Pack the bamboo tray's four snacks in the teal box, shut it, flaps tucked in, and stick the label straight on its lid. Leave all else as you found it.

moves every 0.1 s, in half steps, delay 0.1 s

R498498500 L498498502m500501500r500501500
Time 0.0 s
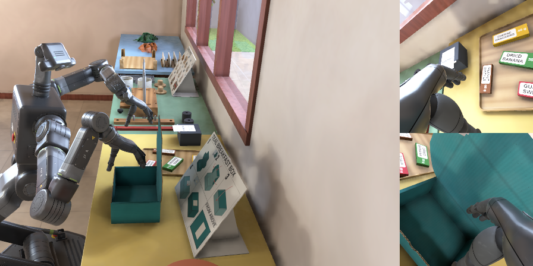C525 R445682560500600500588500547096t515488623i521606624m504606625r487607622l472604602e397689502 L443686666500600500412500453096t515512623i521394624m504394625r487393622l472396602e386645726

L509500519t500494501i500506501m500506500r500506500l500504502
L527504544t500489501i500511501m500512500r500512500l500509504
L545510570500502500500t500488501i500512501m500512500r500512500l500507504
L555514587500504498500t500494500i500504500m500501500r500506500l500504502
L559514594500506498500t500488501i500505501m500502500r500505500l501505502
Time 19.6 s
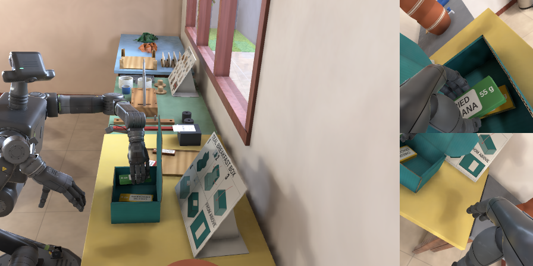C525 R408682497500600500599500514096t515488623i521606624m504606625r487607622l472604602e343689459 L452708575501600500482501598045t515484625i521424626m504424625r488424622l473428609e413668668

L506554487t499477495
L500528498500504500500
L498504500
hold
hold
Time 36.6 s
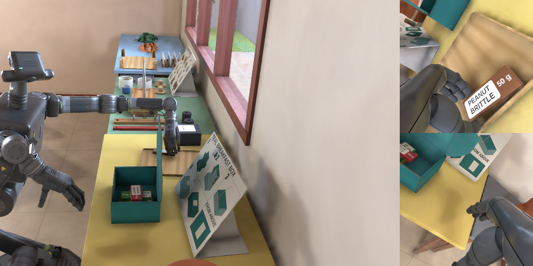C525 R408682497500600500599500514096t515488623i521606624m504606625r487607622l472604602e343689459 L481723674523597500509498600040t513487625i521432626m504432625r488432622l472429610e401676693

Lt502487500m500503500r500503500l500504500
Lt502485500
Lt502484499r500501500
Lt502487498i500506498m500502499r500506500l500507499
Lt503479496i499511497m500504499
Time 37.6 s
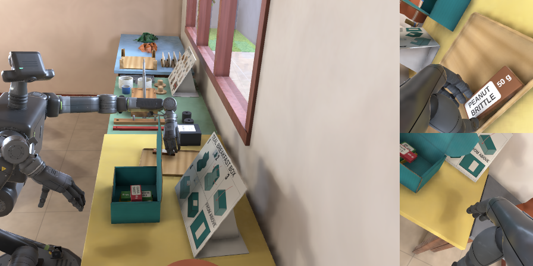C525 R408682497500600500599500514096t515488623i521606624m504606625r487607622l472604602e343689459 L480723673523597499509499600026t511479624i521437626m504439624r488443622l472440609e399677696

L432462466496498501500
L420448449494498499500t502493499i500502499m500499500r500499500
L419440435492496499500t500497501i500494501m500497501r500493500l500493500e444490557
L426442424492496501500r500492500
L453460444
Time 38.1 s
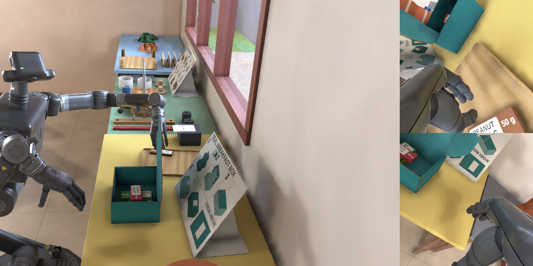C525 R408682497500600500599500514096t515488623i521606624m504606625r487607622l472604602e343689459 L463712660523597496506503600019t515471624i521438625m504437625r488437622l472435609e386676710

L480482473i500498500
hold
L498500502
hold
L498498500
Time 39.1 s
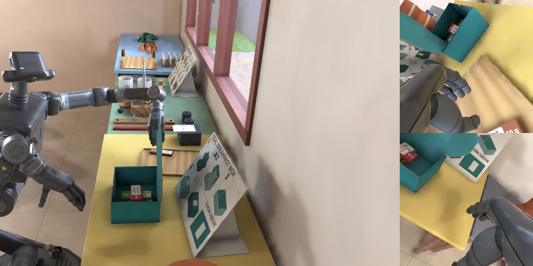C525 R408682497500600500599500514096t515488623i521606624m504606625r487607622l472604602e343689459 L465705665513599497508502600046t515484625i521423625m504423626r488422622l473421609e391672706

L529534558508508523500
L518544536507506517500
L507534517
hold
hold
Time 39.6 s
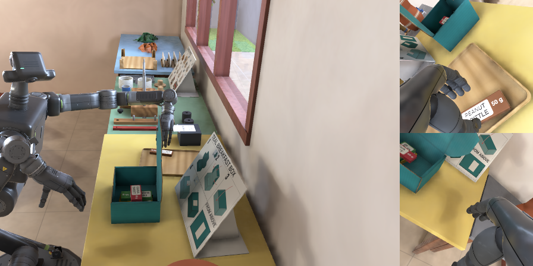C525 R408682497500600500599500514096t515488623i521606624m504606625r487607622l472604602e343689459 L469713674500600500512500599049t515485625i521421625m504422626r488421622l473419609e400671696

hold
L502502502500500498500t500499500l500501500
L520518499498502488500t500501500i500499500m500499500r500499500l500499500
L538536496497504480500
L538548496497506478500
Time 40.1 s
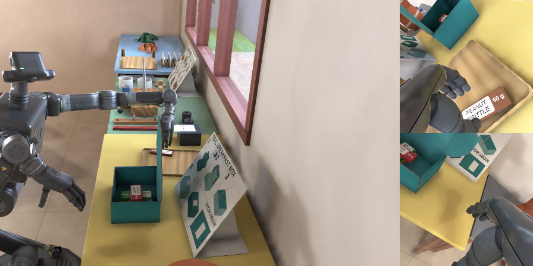C525 R408682497500600500599500514096t515488623i521606624m504606625r487607622l472604602e343689459 L473716673507600499513500599050t515486625i521421625m504421626r488420622l473418609e401672694

L526548500498504484500
L512542502
L502530502
L498516500
hold
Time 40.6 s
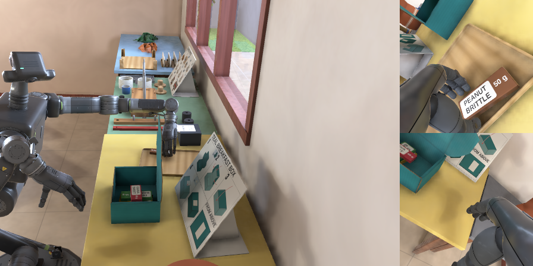C525 R408682497500600500599500514096t515488623i521606624m504606625r487607622l472604602e343689459 L477725673513599498515500599049t515485624i521421625m504421626r488420622l473418609e402677691

hold
L498502502t500498500i500503500m500504500r500503500l500504500
Lt500492500i500508500m500509500r500509500l500509500
Lt500488500i500512500m500513500r500512500l500513500
Lt500489500i500512500m500506500r500511500l500511500
Lt500497499i500500499m500502498r500501500l500503500
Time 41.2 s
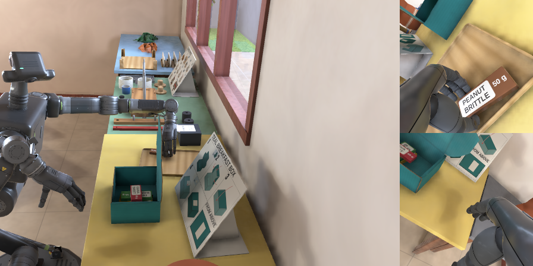C525 R408682497500600500599500514096t515488623i521606624m504606625r487607622l472604602e343689459 L477725673514599497515501599037t515480625i521427626m504428627r488429622l472429609e402677691

Lt501488497i500501499m500503498r500502499
Lt502480494i500506498m500506497r500504499
Lt502479495i500509499m500507498r500504499
L498498502t500479494i500511498m500510497l500501500
L491484495t499480495e489492518
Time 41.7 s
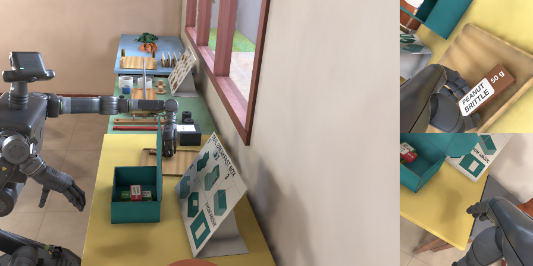C525 R408682497500600500599500514096t515488623i521606624m504606625r487607622l472604602e343689459 L477725673514599497515501599035t517477624i521427625m504428625r487430622l472430609e402677691

L483464484500498498500r501503499e477488536
L466446465499496496500t498479495
L449436445497494494500
L437438431495494495500
L436440423493494493500
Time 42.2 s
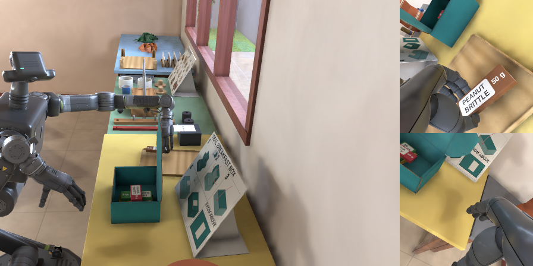C525 R408682497500600500599500514096t515488623i521606624m504606625r487607622l472604602e343689459 L470715665516599498512500599035t516478624i521428625m504429625r488430622l472431609e393675704

L439446418491492491500
L441446414490492489500e465492534
L442448410491492491500e475488524
L446450407491492493500e488486512
L451454402491492495500e502488500
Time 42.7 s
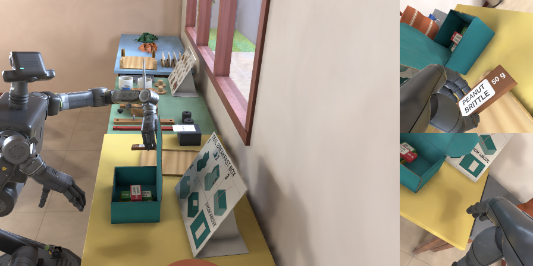C525 R408682497500600500599500514096t515488623i521606624m504606625r487607622l472604602e343689459 L456702644524597493506506600035t516478624i521428625m504429625r488430622l472431609e385673711

L457458401493492497500e515484490
L464462396496492499500t498479494i500509498m501508498
L472466393498490502500
L483474389501490504500
L491484386503492508500
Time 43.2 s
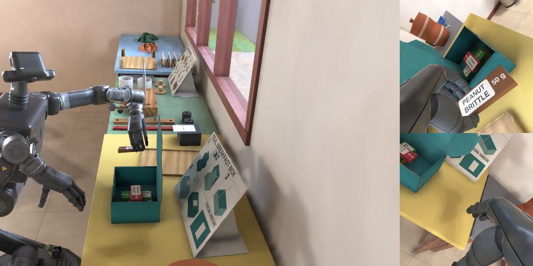C525 R408682497500600500599500514096t515488623i521606624m504606625r487607622l472604602e343689459 L447693618526596492498509600035t515478624i521428625m505428626r488430622l472431609e394668704

L505494386505492509500e566472417
L515504386505492509500e565472405
L528516393505492509500
L537528397505492509500
L547542410505492507500
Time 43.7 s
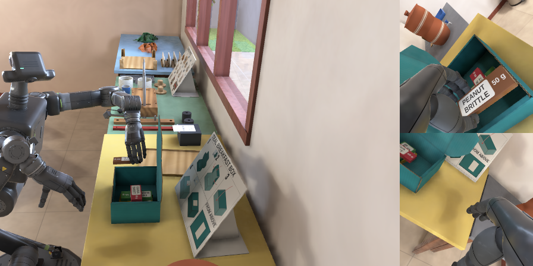C525 R408682497500600500599500514096t515488623i521606624m504606625r487607622l472604602e343689459 L450695590518598499491503600035t515478624i521428625m505428626r488430622l472431609e409664680

L549552420503494506500
L544558441503496504500
L535554460500496502500
L520534483e506512473
hold
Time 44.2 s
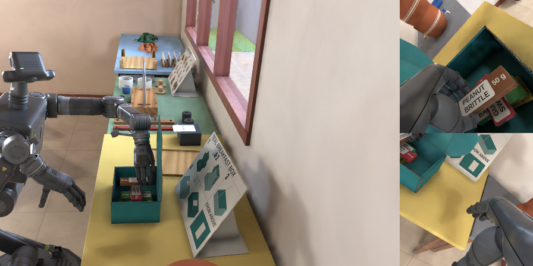C525 R408682497500600500599500514096t515488623i521606624m504606625r487607622l472604602e343689459 L461707574513599502486500599035t515478624i521428625m505428626r488430622l472431609e414669664

L500500502500500498500
hold
L498498502
L498506502
L498520502
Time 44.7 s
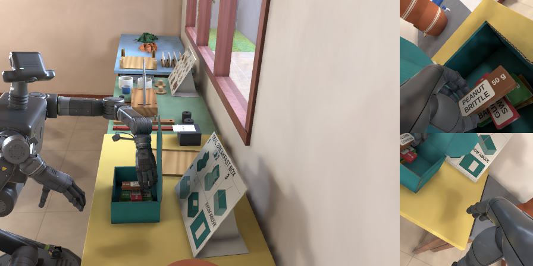C525 R408682497500600500599500514096t515488623i521606624m504606625r487607622l472604602e343689459 L461709574514599502486500599035t515478624i521428625m505428626r488430622l472431609e414669664

L498530502
L498526502
L498516502
hold
hold
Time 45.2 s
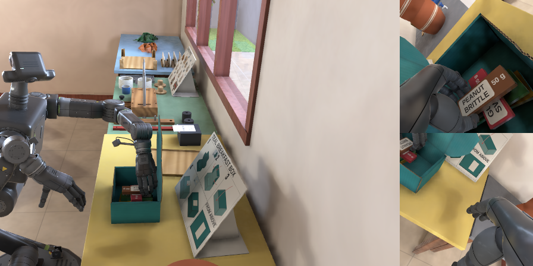C525 R408682497500600500599500514096t515488623i521606624m504606625r487607622l472604602e343689459 L461714574514599502486500599035t515478624i521428625m505428626r488430622l472431609e414672664

Rt500501501i500499501m500498500r500498500l500499501 Lt499482496i499507499m500508498r500503499
Rt500507501i500493501m500493500r500493500l500495503 Lt500492498i500503499m500503499r500501500
Rt500512501i500488501m500488500r500488500l500492504 Lt500501500i500499500m500499500r500499500
Rt500515501i500486500m500488500r500488500l501492504 Lt500501500m500499500l500499500
Rt500513500i500488500m500488500r500488500l501492504 Lt500501500i500498500m500498500r500498500l500497500
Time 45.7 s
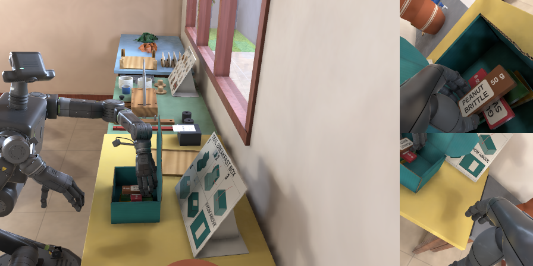C525 R408682497500600500599500514078t515500624i521592625m504595625r488595622l472597606e343689459 L461714574514599502486500599038t515480624i521427625m504427626r487429622l472431609e414672664

Rt500512500i500488500m500488500r500488500l500492503 Lt500502500i500498500m500498500r500497500l500496500
Rt500513500i500487500m500488500r500488500l500490502 Lt500505500i500496500m500495500r500495500l500494500
Rt500512500i500488500m500488500r500488500l500488501 Lt500507500i500494500m500494500r500492500l500489500
Rt500502500i500499500m500499500r500494500l500491500 Lt500505500i500496500
Rt501512498i500494499m500497499r500495500l500493500 Ll500494500
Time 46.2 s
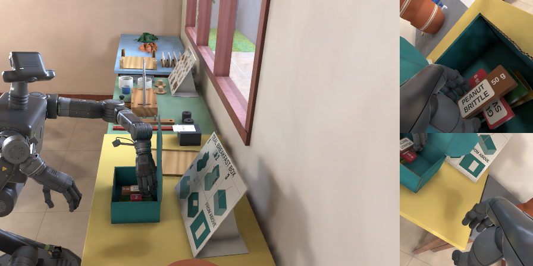C525 R408682497500600500599500514044t515517624i521576625m504578625r488577622l473580609e343689459 L461714574514599502486500599051t515486624i521420625m504420626r487420622l472419609e414672664

Rt500501500i500498500m500496500l500499500 Lm500499499
Rt500502500l500498500
Rt500502500i500498500m500499500
Rt501516497i500491499m500498499
R498496502500498500500t500499500i500501500m500499500
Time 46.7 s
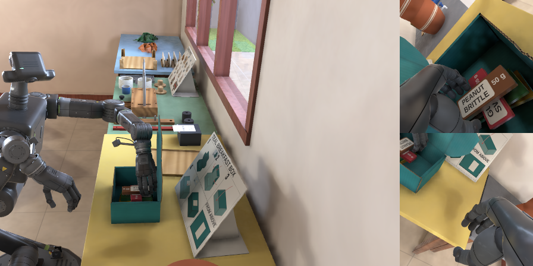C525 R408682497500600500599500514031t516526623i521570625m504574625r488574622l472576609e343689459 L461714574514599502486500599052t515487624i521420625m504419625r487419622l472417609e414672664

R515492508497482496500i500503500 L492482499
R537488515493462491500 L484464498
R547488517490448487500 L475446496500498498500
R547488517490442485500 L471436494
R543488514492442485500 L470428490500496498500e500454502
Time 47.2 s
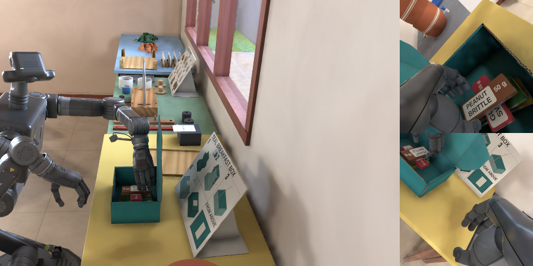C525 R417680499507600496590496544038t515521624i521573625m504574625r488574622l472576609e347686458 L457706573515599502485500599052t515487624i521420625m504419625r487419622l472417609e414667665

R539488514492442485500 L472426490500496498500e500450498
R536490513492442485500 L476426489497494496500
R534488513490442485500 L478424491497490496500
R534490511490444487500 L483422492496486499500
R532490513490442487500 L487422492496486499500
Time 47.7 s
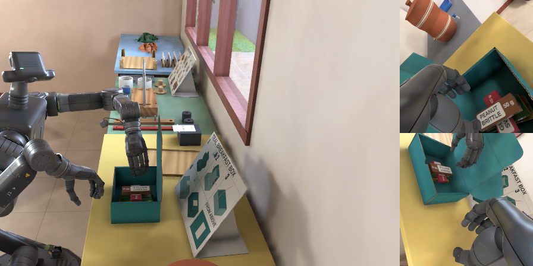C525 R427678502521598495557492582038t515521624i521573625m504574625r488574622l472576609e353680457 L452688570517599502478502598052t515487624i521420625m504419625r487419622l472417609e413656665

R532490511490442485500 L491422491496484501500
R532488511492442485500 L493422493496484501500e495450482
R532490509492442485500 L497420494496486503500e492448485
R532490511490442487500 L501420496494486503500
R534490511490442487500 L508422497495486505500
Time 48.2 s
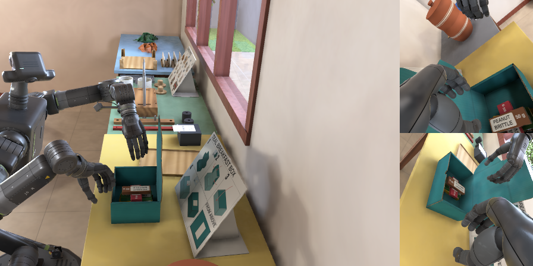C525 R436676505533594501510495599038t515521624i521573625m504574625r488574622l472576609e360669456 L451669568515599500466505594052t515487624i521420625m504419625r487419622l472417609e412644662

R534488511490442487500 L510422497497488505500
R534490511490442485500 L514422498497490505500
R534490511490442485500 L518424499497490505500
R538490510490442487500 L523426503497490507500
R540490512490442487500e558444526 L525428504497490507500e484452460
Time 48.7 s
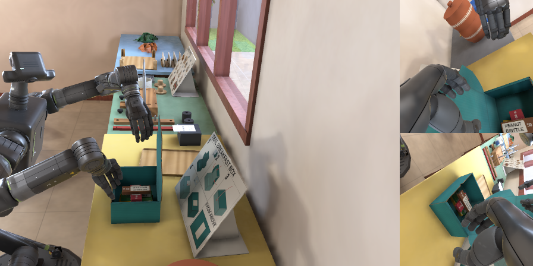C525 R446674508540591512462505592038t515521624i521573625m504574625r488574622l472576609e371653459 L456650567510599498457506590052t515487624i521420625m504419625r487419622l472417609e410636654

R542490512490442487500 L529430506497492505500e480446459
R544492512490442487500 L531434507498492502500e473438456
R550488513490444485500 L527442508498494502500e475448453
R553486514492444485500 L521448507e477460455
R540490512493460491500 L511466504e485476466
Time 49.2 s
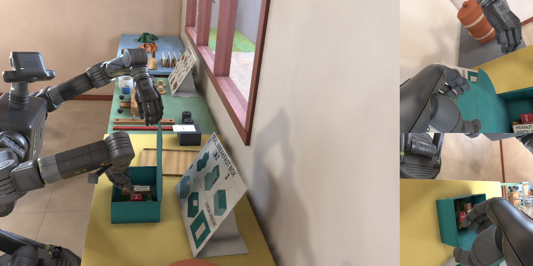C525 R458671511541588525424518563038t515521624i521573625m504574625r488574622l472576609e388641469 L463636568507600497452506587052t515487624i521420625m504419625r487419622l472417609e404623645

R517494508497482496500 L505484503e493490481
Le499500492
R496496501500500498500
hold
hold
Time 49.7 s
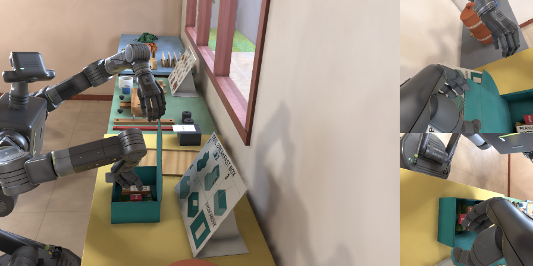C525 R460671511540587527420520556038t515521624i521573625m504574625r488574622l472576609e391640471 L464634568507600497452506587052t515487624i521420625m504419625r487419622l472417609e403622643

hold
R496496503 L497498505
R494494503 L495498505
hold
R496496503
hold
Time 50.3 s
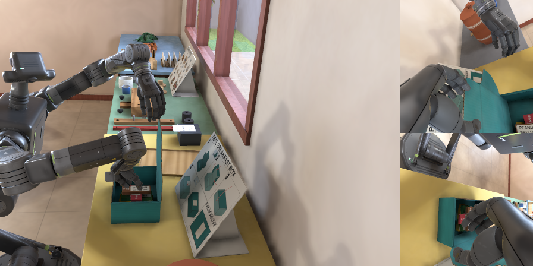C525 R460671512540587527420520556038t515521624i521573625m504574625r488574622l472576609e391639471 L464634569507600497452506587052t515487624i521420625m504419625r487419622l472417609e403622644

hold
B501503500
B504513501
B509527502
B513536503
B513537504
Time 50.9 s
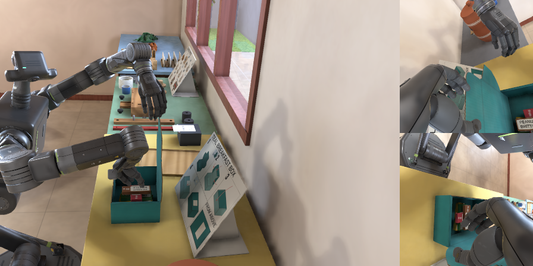C525 R462671522540587527419520556038t515521624i521573625m504574625r488574622l472576609e394639482 L465634579507600498451506587052t515487624i521420625m504419625r487419622l472417609e405622655

B509527503
B504512501
hold
hold
hold
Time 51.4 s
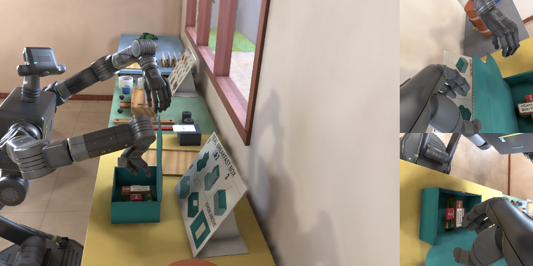C525 R464671529540587528419520556038t515521624i521573625m504574625r488574622l472576609e395640489 L466634586507600498451506587052t515487624i521420625m504419625r487419622l472417609e406622661

hold
hold
hold
hold
hold
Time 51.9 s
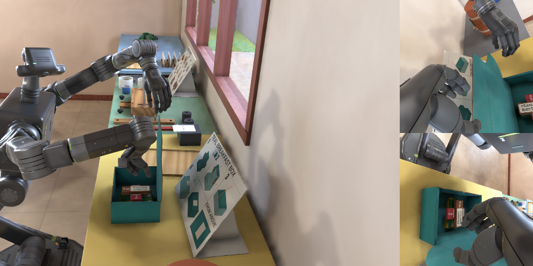C525 R464671531540588527419520555038t515521624i521573625m504574625r488574622l472576609e395639489 L467634588507600497451506587052t515487624i521420625m504419625r487419622l472417609e406622661

hold
hold
R497494505 L497496505
R496484503e496484503 L494484501e504506489
R494468501500500498500e493462505 L490466500500500498500e507504479
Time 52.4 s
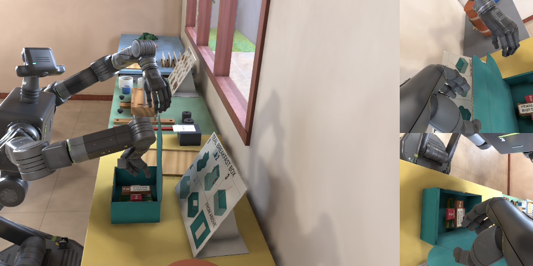C525 R464670530540588527419520555038t515521624i521573625m504574625r488574622l472576609e395639489 L467633587507600497451506587052t515487624i521420625m504419625r487419622l472417609e406622661

R494450501e491444507 L490450500e501494469
R492440501e494436511 L492442503e494480460
R496438503e496434513 L496438503e488466457
R498446502e498438512 L498448502e484462460
R500452502e498444510 L500456502e485462468
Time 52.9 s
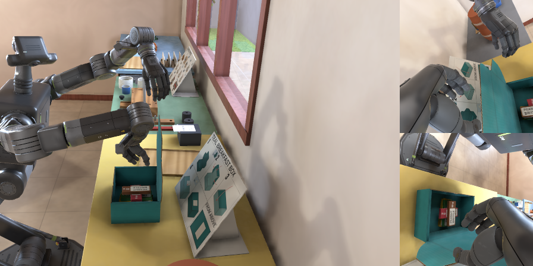C525 R463657530541587527419520555038t515521624i521573625m504574625r488574622l472576609e393624492 L466619587508600497451507587052t515487624i521420625m504419625r487419622l472417609e405616653

R500452502e498446510 L501454504e483458468
R498454502e499448508 L498454502e483456470
R498456502e499450508 L498456502e483456468
R498460502e501454508 L498462502e486460472
R500470502e501460506 L500472502500500500500e491470477
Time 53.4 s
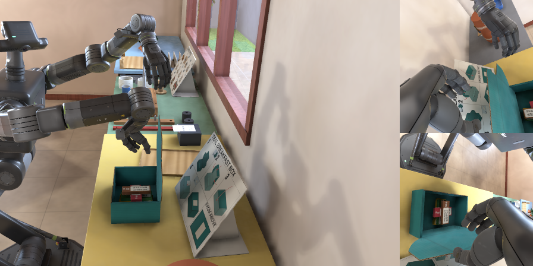C525 R464646530541587527419520555038t515521624i521573625m504574625r488574622l472576609e393611494 L467609587508600497451506587052t515487624i521420625m504419625r487419622l472417609e401606647

R500486502e503476504 L501488504e498486484
R500496502500500500500e502492502 Le503498491
hold
L496496501500500500500
L494496501
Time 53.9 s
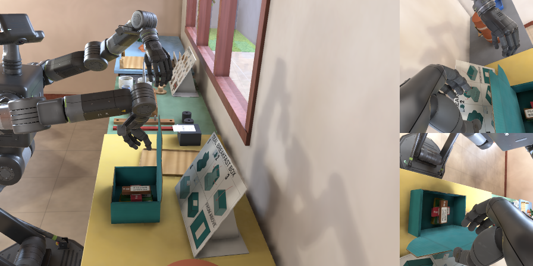C525 R464645530540587527419520555038t515521624i521573625m504574625r488574622l472576609e393608494 L468608587507600497451506587052t515487624i521420625m504419625r487419622l472417609e401605646

R496494501500500500500
B500498500
L497496505 B498490500
B496479500
B495469500
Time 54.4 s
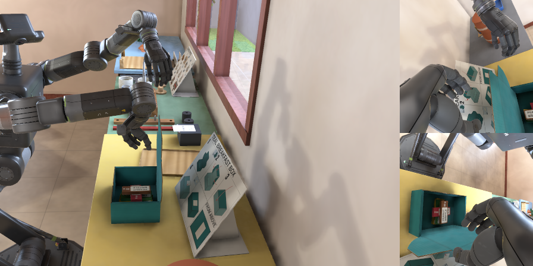C525 R464644527540588527419520555038t515521624i521573625m504574625r488574622l472576609e393608490 L467608585507600497451506587052t515487624i521420625m504419625r487419622l472417609e401605641

B494460500
B492452500
B491449500
B491450500
B492454500
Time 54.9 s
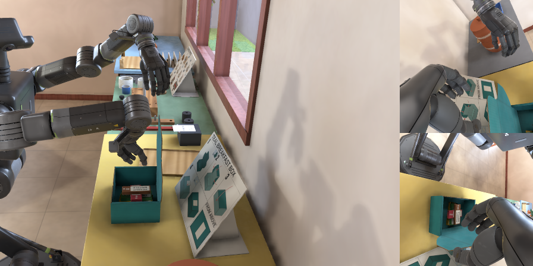C525 R464645500540587528419519555038t515521624i521573625m504574625r488574622l472576609e393608465 L467608557507600498451506587052t515487624i521420625m504419625r487419622l472417609e400605616

B493459500
B495468500
B497479500
B499490500
hold
